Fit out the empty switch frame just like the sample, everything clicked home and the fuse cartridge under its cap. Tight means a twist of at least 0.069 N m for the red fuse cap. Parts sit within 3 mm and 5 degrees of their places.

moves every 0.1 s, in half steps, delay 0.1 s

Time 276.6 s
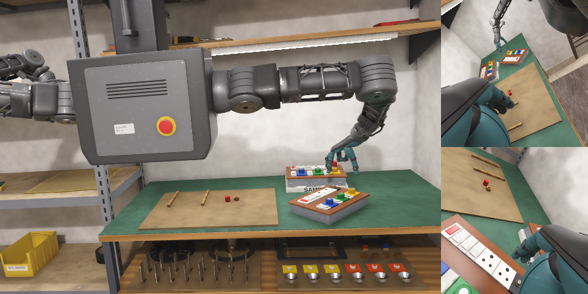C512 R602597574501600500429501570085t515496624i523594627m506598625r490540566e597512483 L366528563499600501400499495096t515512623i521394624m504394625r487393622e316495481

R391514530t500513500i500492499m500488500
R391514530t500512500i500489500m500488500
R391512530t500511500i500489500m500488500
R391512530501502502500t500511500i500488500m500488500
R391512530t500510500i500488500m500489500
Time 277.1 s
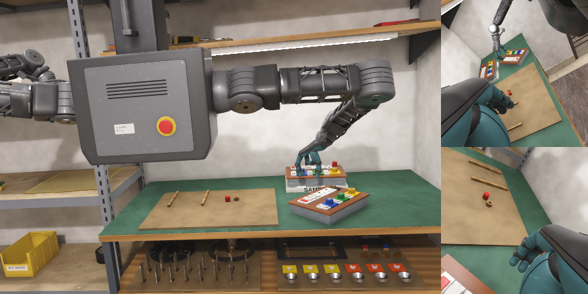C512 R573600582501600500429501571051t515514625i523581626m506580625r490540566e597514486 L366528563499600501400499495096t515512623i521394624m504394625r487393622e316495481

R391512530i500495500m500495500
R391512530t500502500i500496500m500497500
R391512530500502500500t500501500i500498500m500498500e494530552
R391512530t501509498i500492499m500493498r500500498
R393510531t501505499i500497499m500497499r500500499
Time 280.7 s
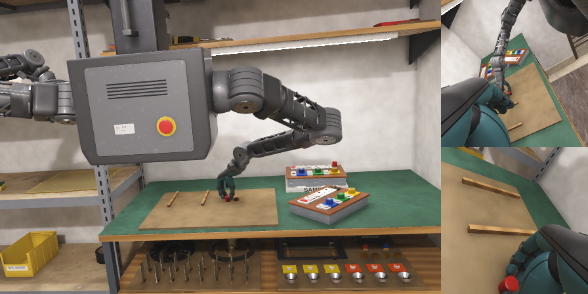C512 R497623604500600501432500573015t516532623i523563625m506560625r490540566e578548529 L366528563499600501400499495096t515512623i521394624m504394625r487393622e316495481

Rt500505499i500498499m500496499
Rt502520493i499491497m500490495r500500497
Rt503525491i498490496m499489495
R500496500i498490496
R500478500t502522492i498488496m499489495r500500497
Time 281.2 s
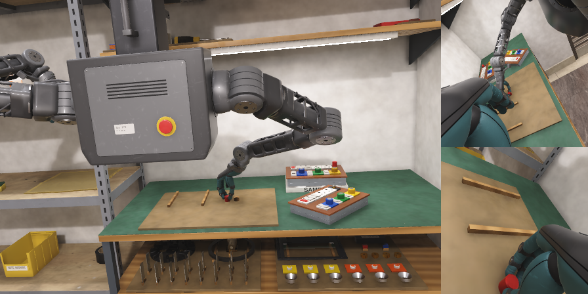C512 R497623604500600501432500573012t516534623i523563625m505559625r490541563e578547529 L366528563499600501400499495096t515512623i521394624m504394625r487393622e316495481

R506458500501498502500
R531450500501490502500r500500497
R563456494500480500500t502523491i498487496m500489495r500500497
R589468490499474498500t502525489i498486495m500488494
R599480489500470500500r500501497
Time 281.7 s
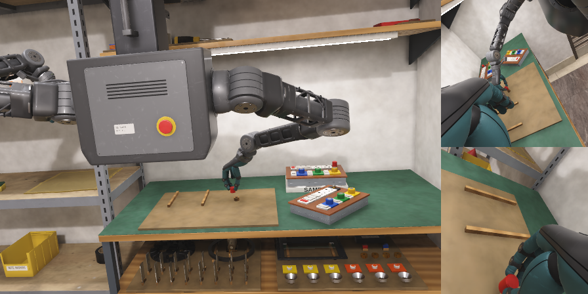C512 R508613603500600501423499564012t516534623i523562625m506559624r490541559e585538524 L366528563499600501400499495096t515512623i521394624m504394625r487393622e316495481

R604488490500468500500t503529487i498484494m500486493
R607488490500466500500t503528488
R606488489498466501500t503529487m499485492r500501499
R604488490498466501500
R603488488500466500500t503525489i497487495m499487493r500501499
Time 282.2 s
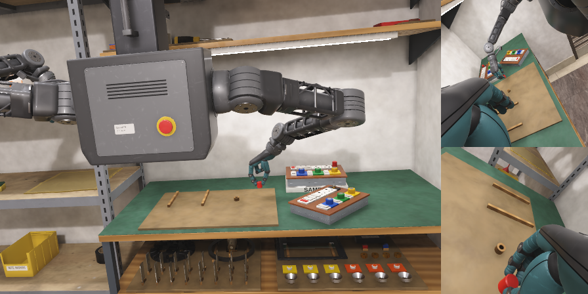C512 R533610600500600501409499542011t515534623i525562625m506559625r490542556e590533515 L366528563499600501400499495096t515512623i521394624m504394625r487393622e316495481

R603488488500466500500t503524490m500487494
R606488489500466500500e505486496
R604488490500466497500t503525490i497486495
R606486491500468497500
R604488490500468500500
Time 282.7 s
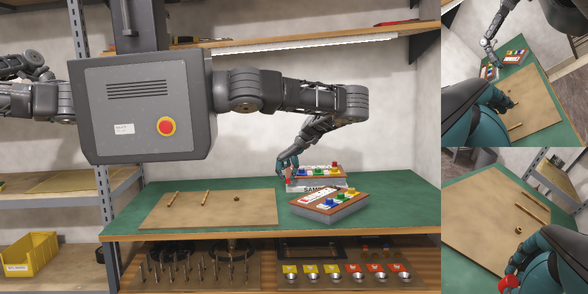C512 R561606596500600502401500512011t515534623i524562625m506559625r490543556e592530512 L366528563499600501400499495096t515512623i521394624m504394625r487393622e316495481

R606488489500466500500t503524490i497487495
R604486490500466500500
R604488490500468497500t503523491m499488494
R603490491500468497500
R593494492500470497500
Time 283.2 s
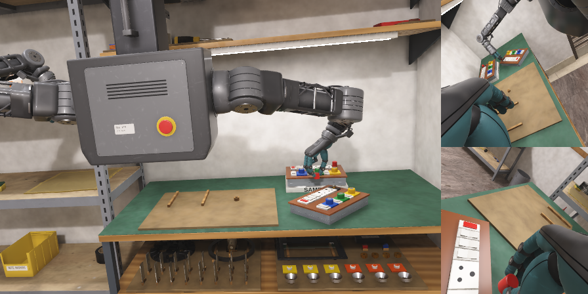C512 R589603593499600502401500483012t516534623i524562625m506559625r490543556e590531518 L366528563499600501400499495096t515512623i521394624m504394625r487393622e316495481

R574502495499476498500e474498553
R543520495499486498500t503524490m500488494e478504539
R517532499
R502526499t503521492i498488496m500489495
R498510501t502517494i498490497m499491496
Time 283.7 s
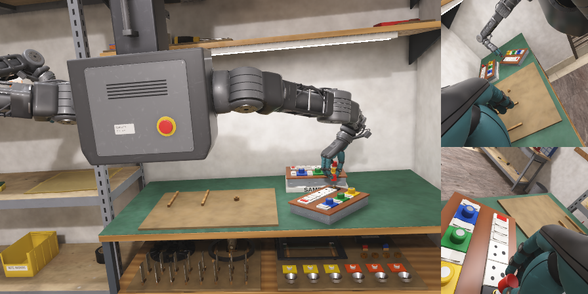C512 R602607591499600502405499469012t516534623i524562625m506559625r490543556e585533528 L366528563499600501400499495096t515512623i521394624m504394625r487393622e316495481

hold
hold
R505508503498500504500
R507516505497500508500
R502520506498500507500t502519493i498489496m500491495
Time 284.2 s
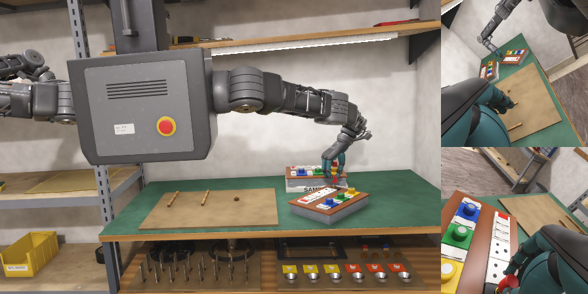C512 R603609592496600501405497469012t516533623i523563625m505558625r490543556e581535534 L366528563499600501400499495096t515512623i521394624m504394625r487393622e316495481

R498522501t502521492i498488496m500490495
R502520499
R500516500t502522492i499487496m500489495
R498510501
R500504500
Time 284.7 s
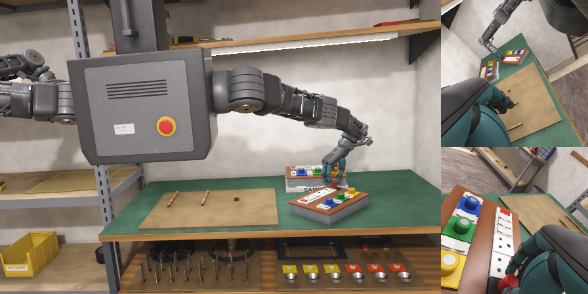C512 R602613592495600501405495469011t516534623i524562625m505557624r490543556e576538538 L366528564499600501400499495096t515512623i521394624m504394625r487393622e316495481

Rt501523491i497487495
Ri497486495
Rt501521491i497487495m500491495
R500502500499500493500t501521492
R500502500498506488500t500516494i498489496m501493496
R499502498498544491500t500518493i498488496m500492496
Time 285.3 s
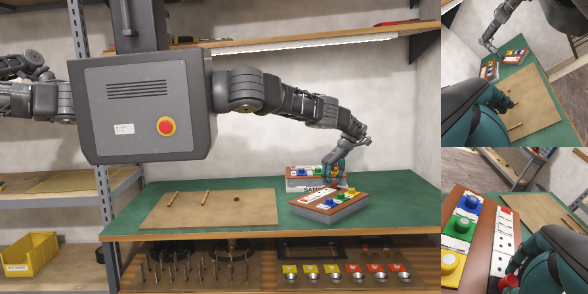C512 R602613592499600500405499470011t516534623i524563625m505558624r490543556e579537535 L366528563499600501400499495096t515512623i521394624m504394625r487393622e316495481

R500504497499584496500t501523491i497486495m500490495
R502504496502606499500t502527488i497484494m499488494e565478382
R502504496502610499500t503530487i497483494m500487494
R502504496502610499500t503531486i497482494m500486494
R500504497500608500500i497482493m500486493
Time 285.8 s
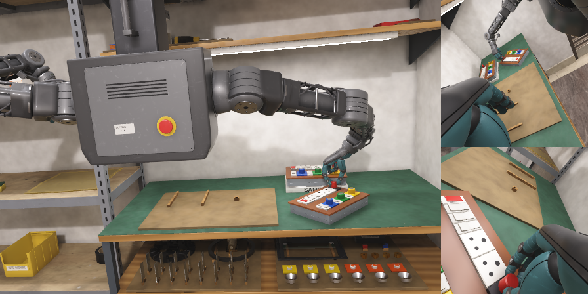C512 R603613592501600499416501554011t516534623i524562625m506557624r490543556e593531507 L366528564499600501400499495096t515512623i521394624m504394625r487393622e316495481

R499504496501598502500t503530486m500486493
R499506496500586500500t502528487i497484494m500488494
R499506496500576500500t502526489i497486495m500489495
R498506494500562500500t502525490m499490495
R497506497500550500500t502524491i498487496m500491496
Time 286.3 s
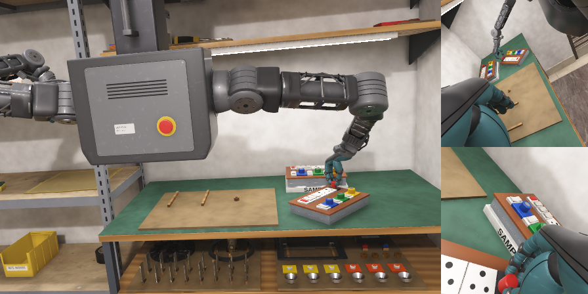C512 R603613592500600500475500597011t515534624i523562625m505557624r490543556e596521492 L366528563499600501400499495096t515512623i521394624m504394625r487393622e316495481

R497506497500544500500t501523491
R497506497500544500500t501522491
R497506497498544501500t501521492m500491496
R496506498497544500500i497488496m500492496
R496506498499546498500t502520492
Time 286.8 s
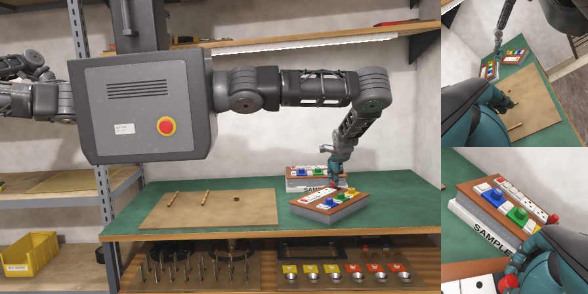C512 R603613591500600500510500599011t515533624i524562625m506557624r490543556e597519490 L366528564499600501400499495096t515512623i521394624m504394625r487393622e316495481

R496506498500546500500
R496506498500546500500
R496506498500554500500t502523491i498487495m500491496
R496506498500576500500t503525490m500490496
R494506500500594500500i498486495
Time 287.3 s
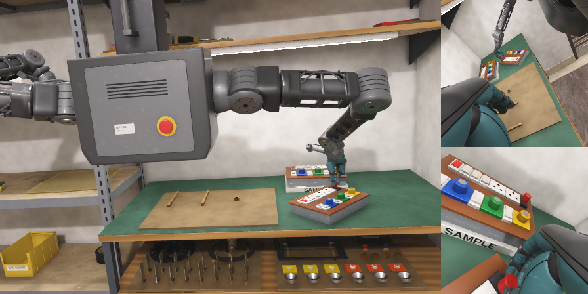C512 R603613591500600500553500585011t515533623i524562625m506558624r490543556e597520491 L366528564499600501400499495096t515512623i521394624m504394625r487393622e316495481

R496504501500604500500e491536555
R494504502500608500500
R495504504499610498500
R495504504499610498500
R497504505500610500500t504524491i497488496m499491496
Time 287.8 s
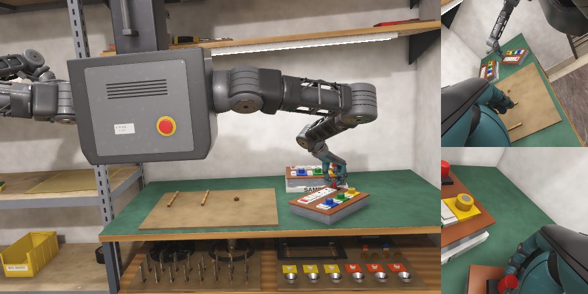C512 R602613591500600500600500506011t514533624i525561625m506558624r490543556e594529504 L366528563499600501400499495096t515512623i521394624m504394625r487393622e316495481

R497504505500600500500
R495504504500562500500t504522491i497489496
R497504503499524498500t505522492
Rt505521492
R498504501500500500500
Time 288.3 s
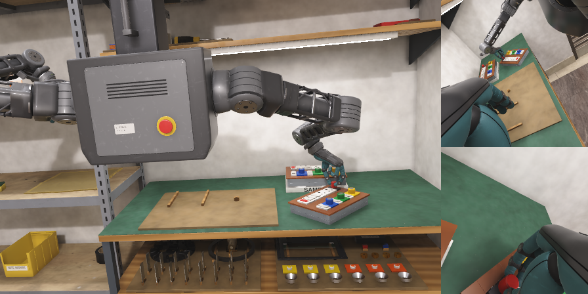C512 R602613591500600500587500451011t515534623i524562625m505558624r490543556e588538518 L366528563499600501400499495096t515512623i521394624m504394625r487393622e316495481

Rt503515495i498492497m500494497
R498502501t501504499i499497499m500498499
R501502502t500499500i500501500m500501500
R500502500501494502500t500497500i500503500m500503500
R500502500501480502500t500495500i500505500m500507500
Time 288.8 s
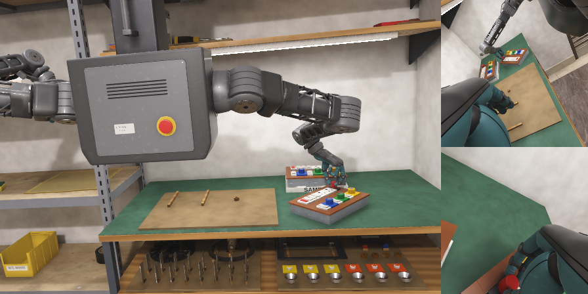C512 R602613591500600500587500451014t514532624i524563625m505559624r490543556e588538518 L366528563499600501400499495096t515512623i521394624m504394625r487393622e316495481

R500502500500444500500t500492500i500508500m500511501r500498505e520476468
R503502500500412500500i500506500m501511501r500497506
R503500497498396501500t501497500i500502500m501505500r500498508
R502500496500394503500m501501500r500499506
R502500499501394502500r500500504
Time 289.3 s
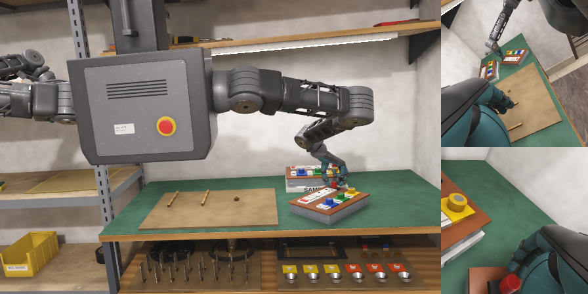C512 R602614591500600499599500515031t515524624i524570625m506570625r490540563e593531507 L366528563499600501400499495096t515512623i521394624m504394625r487393622e316495481

R502500499501396502500
R502500499501400502500
R503500500500408503500
R503500500500424503500
R503500500501440502500
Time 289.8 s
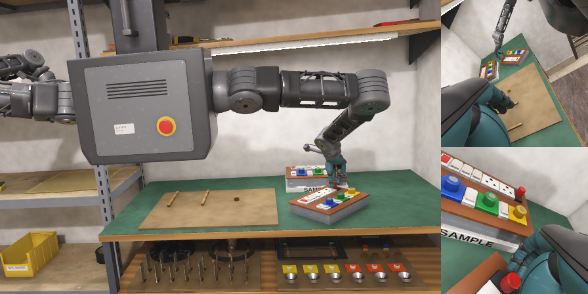C512 R602614591500600499550501586030t515525624i524569625m506570625r490540566e596521492 L366528563499600501400499495096t515512623i521394624m504394625r487393622e316495481

R503500500501450502500
R503500500501454502500
R503498503500456500500
R501500502500456500500
R501500502500456500500
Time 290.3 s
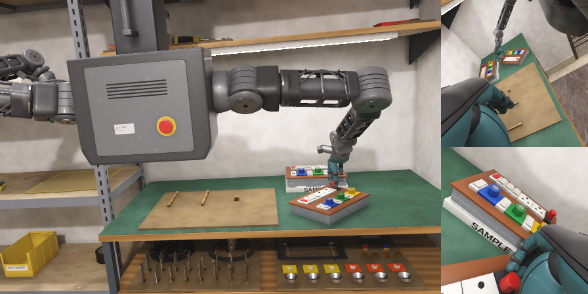C512 R603614591500600499509501600030t515525624i524569625m506570625r490540566e597519490 L366528563499600501400499495096t515512623i521394624m504394625r487393622e316495481

R500500500500456500500
R498500501500456500500
R498502501501452502500
R500500503501442502500
R500500503500430500500
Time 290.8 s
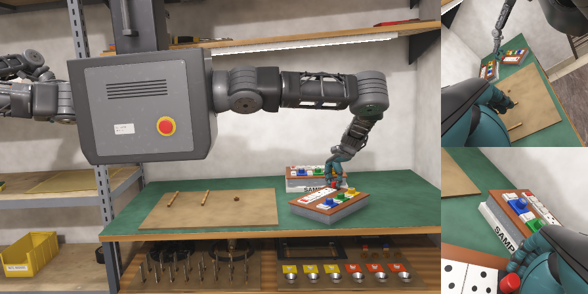C512 R603614591500600500462500592030t515525624i524569625m506570625r490540566e596523494 L366528563499600501400499495096t515512623i521394624m504394625r487393622e316495481

R500498503500420500500
R500500503500406500500
R500500503498396501500
R498500504498394501500e459540606
R497500503500394500500
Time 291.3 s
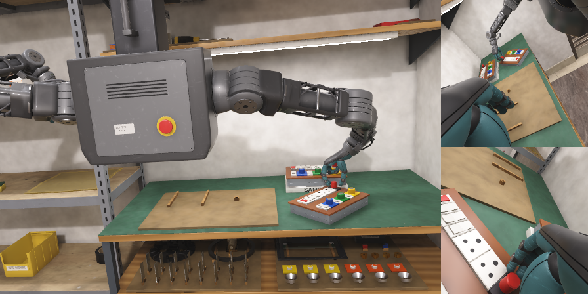C512 R603614592500600500405500533030t515525624i524569625m506570625r490540566e590535514 L366528563499600501400499495096t515512623i521394624m504394625r487393622e316495481

R500498503500392500500
R498498501497408500500
R498498501496448498500
R502500499497482497500
hold
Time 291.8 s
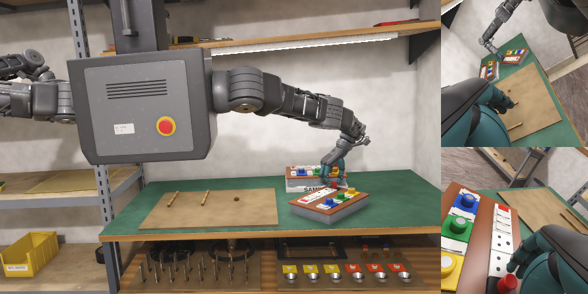C512 R602614592500600500404500471030t515525624i524569625m506570625r490540566e580538534 L366528563499600501400499495096t515512623i521394624m504394625r487393622e316495481

Rt500507500i500491500m500491500
Rt500510500i500489500m500489500
Rt500501500i499500500m500499500
Rt501510497i499496498m500497498r500500499
Rt502522492i498490496m499492495r500500497
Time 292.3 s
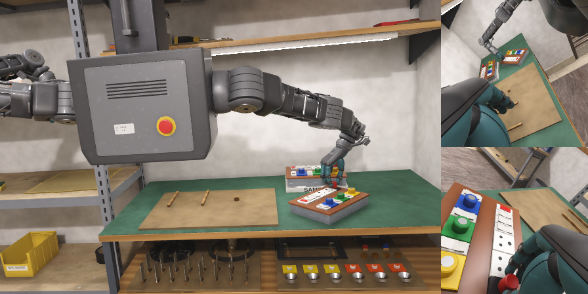C512 R602614592500600500404500471019t515530624i524564625m506563625r490540566e580538534 L366528563499600501400499495096t515512623i521394624m504394625r487393622e316495481

Rt503531487i498483494m499485493
R500500500500516500500t502520493i498487496m499491497r500500497
R502502499502558499500r500500497
R502502496502592499500t503520493m500494498e562486394
R500502494500608500500t504523491i497485495m500494498r500500497
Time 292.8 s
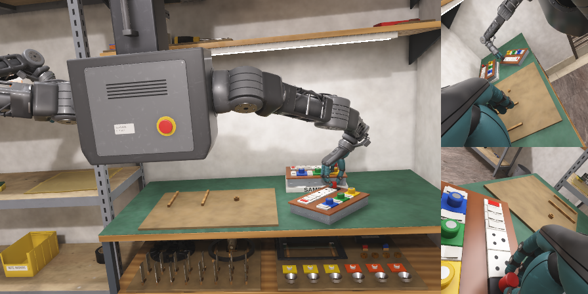C512 R603614592501600500400501498011t515535623i524563625m505558623r490540561e583538528 L366528564499600501400499495096t515512623i521394624m504394625r487393622e316495481

R499504496500610500500t505526488i497483494m500492496r500501497
R499504496500610500500t505529486i496481493m500490495
R499504496500604500500r500501498
R497502497503592500500t505530486i496479493m500489496r500501498
R497504497502580499500
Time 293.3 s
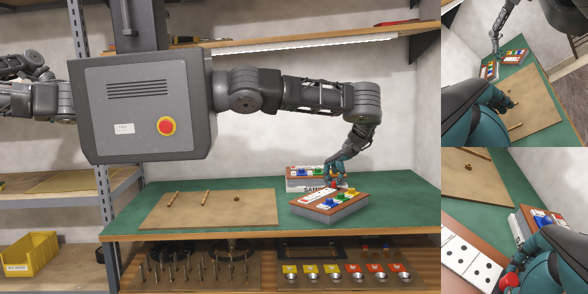C512 R603614592501600499441501581010t515536623i523564625m505558623r490541557e595528500 L366528563499600501400499495096t515512623i521394624m504394625r487393622e316495481

R496504498500570500500
R496504498500556500500t505528488i497481493m500492496r500501499
R496504498500546500500t504525489i497484494m500493497
R496504498500544500500t504523491i497485495m501495497
R496504498500544500500t504521492m501495498
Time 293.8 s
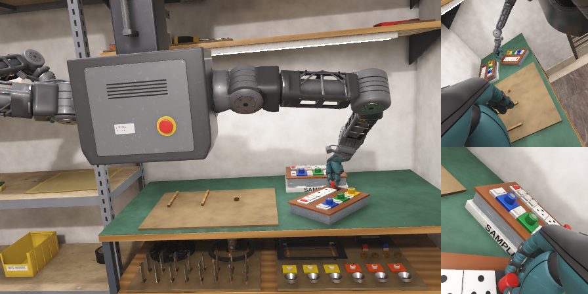C512 R603613591500600500496500600010t514535623i524563626m505557624r490543555e597520490 L366528563499600501400499495096t515512623i521394624m504394625r487393622e316495481

R496504498499544498500t504520493m501496498
R494504500499544498500t504519493
R494506500500546500500i498486495m500496498
R496506501500548500500t504519493
R496504501497548500500
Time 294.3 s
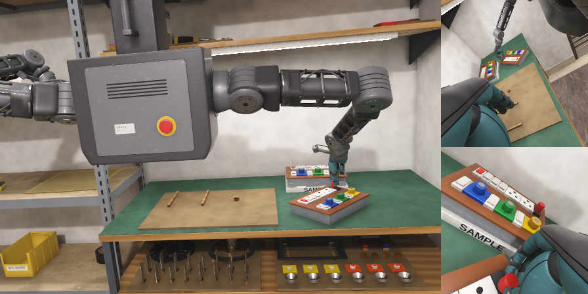C512 R603613591500600500532500595011t515534623i524563626m506557623r490543555e597519490 L366528563499600501400499495096t515512623i521394624m504394625r487393622e316495481

R496504501499564498500t504520492i497486495
R496504501499586498500
R496504501500602500500e492538549
R495504504500608497500t505522491i497485494m500495498
R495502504500610497500t505523491
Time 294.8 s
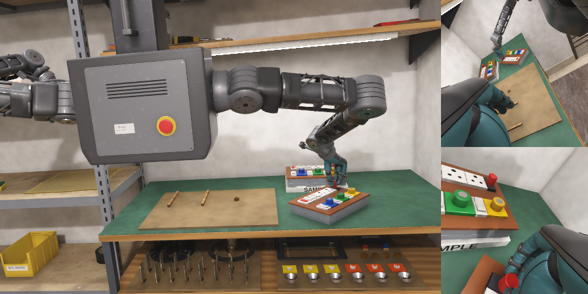C512 R602613591499600500587501550011t514534623i525562625m506557623r490543555e596524495 L366528563499600501400499495096t515512623i521394624m504394625r487393622e316495481

R497502505499610498500i496485494
R498502504499610498500t506524490i496484494m500494498e468550583
R500502506499610498500t507525490
R500502506499582498500
R500502503499538498500
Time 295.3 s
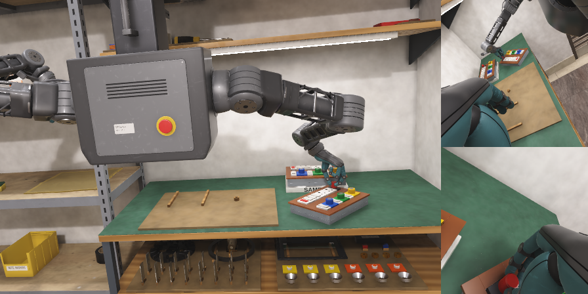C512 R602614591499600501590501456010t514534623i524563625m505557624r490543555e589537514 L366528563499600501400499495096t515512623i521394624m504394625r487393622e316495481

R501502502499510498500
Rt506524490m500495498
Rt505522491i497484494
Rt503511497i499492498m500498499
R503500503t500499500i500501500m501500500
Rt500498500i500502500m500503500
Rt500496500i500504500m500505500
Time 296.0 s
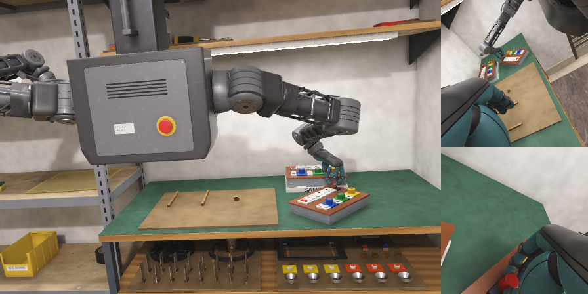C512 R601614591500600501585500448012t514534624i524564626m505557624r490543555e587539518 L366528563499600501400499495096t515512623i521394624m504394625r487393622e316495481

Rt501492500i500507500m500510501r500499503
Rt501491501m501511502r500499505
Rt501494501i500502500m501509502r500499505
Rm501503501r500499506
R499500498498496501500r500499505
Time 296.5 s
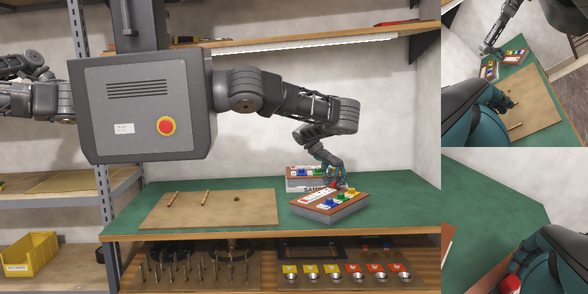C512 R602614592500600500585500448032t515524624i524570626m506570626r490542560e587539518 L366528563499600501400499495096t515512623i521394624m504394625r487393622e316495481

R499500498498490501500r500499505
R502500499500464500500
R503502497501426502500
R502502496501400502500
R502500496500392500500
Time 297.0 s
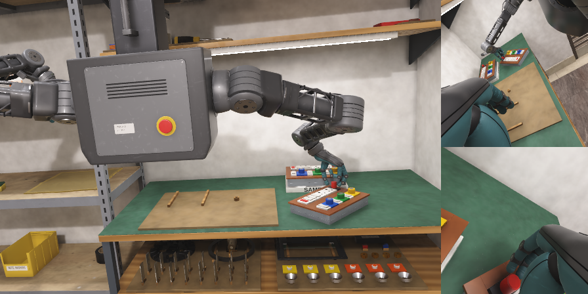C512 R602614591499600500599501483031t515524625i524570626m506570626r490540566e592534508 L366528564499600501400499495096t515512623i521394624m504394625r487393622e316495481

R502500499500392500500
R502500499500392503500
R502500499500394503500
R503500500500398503500
R501500502501410502500
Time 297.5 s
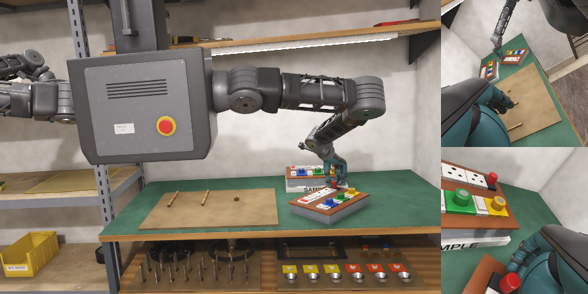C512 R602614591500600499570501572031t515524625i524570626m507570626r490540566e596522493 L366528563499600501400499495096t515512623i521394624m504394625r487393622e316495481

R504498502501432502500
R503498500501448502500
R501500502501454502500
R501500502501454502500
R503500500500456500500
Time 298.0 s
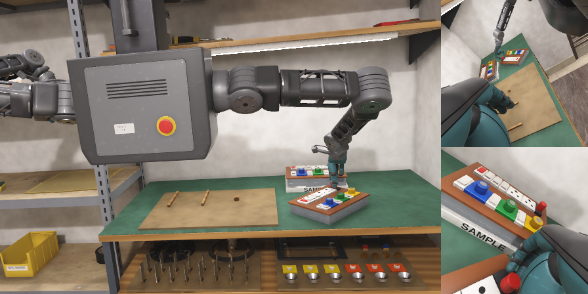C512 R602614591500600499520501598031t515524625i524570626m507570626r490540566e597519490 L366528563499600501400499495096t515512623i521394624m504394625r487393622e316495481

R501500502500456500500
R501500502500456500500
R500500503501454502500
R498500501498454501500
R498500501498446501500
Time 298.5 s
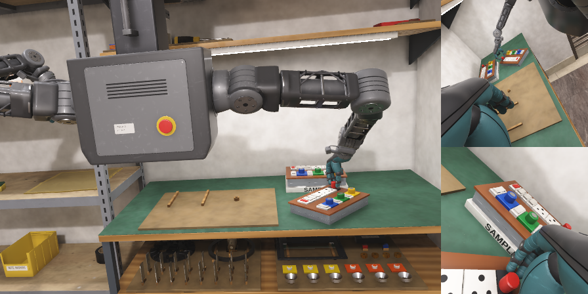C512 R603614591500600500480500598031t515524625i524570626m507570626r490540566e596521492 L366528563499600501400499495096t515512623i521394624m504394625r487393622e316495481

R498500501501434502500
R498500501501424502500
R500500503500412500500
R500500506500400500500
R498500504500394500500e465546601
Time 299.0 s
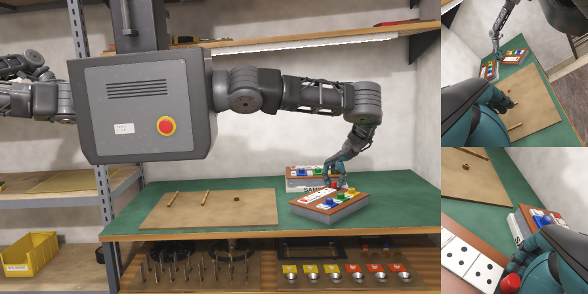C512 R603614591500600499430501571031t515524625i524570626m507570626r490540566e594529501 L366528563499600501400499495096t515512623i521394624m504394625r487393622e316495481

R498500501500392500500
R500498503500392500500
R497500503497396500500
R498498501496430498500
R500496500497470497500
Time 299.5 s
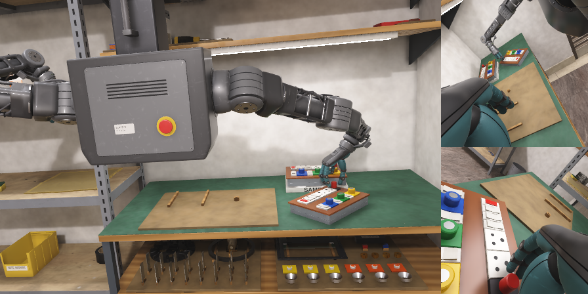C512 R602614592499600501401500483031t515524625i524570626m507570626r490540566e582539529 L366528563499600501400499495096t515512623i521394624m504394625r487393622e316495481

hold
Rt500506500i500495500m500495500
R501502502t500504499i500498499m500498499
Rt501515496i499493498m500493497r500500498
Rt500505500i500495500m500495500r500499500
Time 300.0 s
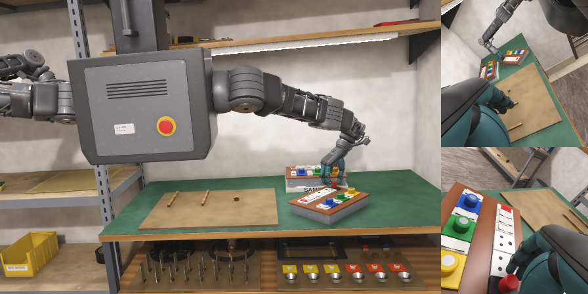C512 R602614592500600500404500470023t515528624i524566625m506567625r490540566e579538534 L366528564499600501400499495096t515512623i521394624m504394625r487393622e316495481

Rt500501501i500498501m500497501r500500501
Rt500494502i500503501m500498502r500500501
Rt500501500i499498500m500499500
Rt501514495i499491497m499494497r500500498
Rt503528489i498484495m499488494r500500497
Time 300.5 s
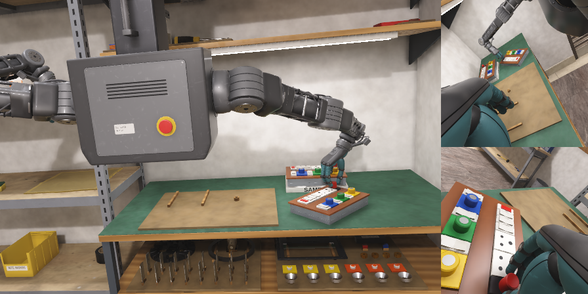C512 R602614592501600500404501471015t515533624i524564626m506561625r490540566e579538534 L366528563499600501400499495096t515512623i521394624m504394625r487393622e316495481

Rt504534484i497481493m499484492r500500497
R500498500500506500500t504532485r500500497e507492496
R502500499500540500500t503525489i498484494m500490495r500500497
R502502499500582500500t503521492i498487496m500492497r500500497
R502502496502604499500r500500497
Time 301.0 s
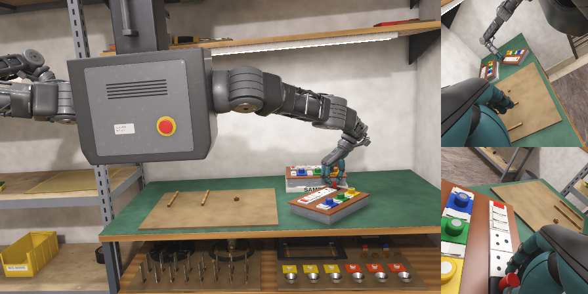C512 R603614592501600500401500490011t515535623i524563625m506559624r490540561e582537530 L366528564499600501400499495096t515512623i521394624m504394625r487393622e316495481

R502502496502610499500t503523490i497486495m499491496r500501497e558468377
R500502497500610500500t503525489i497484494m500490495
R500502497500608500500t504527489i497483494m500489495r500501498
R499502498502596499500r500501498
R497502497502584499500t504527488
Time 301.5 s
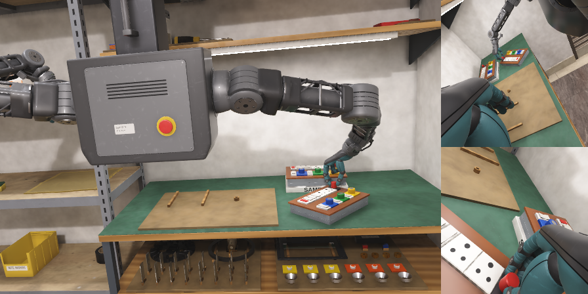C512 R603614592500600499436501576011t515535623i524563625m506559624r490541557e594529502 L366528563499600501400499495096t515512623i521394624m504394625r487393622e316495481

R497502497500574500500t503526489i498484494r500501499
R497502497500562500500
R499502498500550500500t503524490i497485495m499490496
R499504498500544500500t504523490
R499502498500544500500t504523491i497486495m499491496
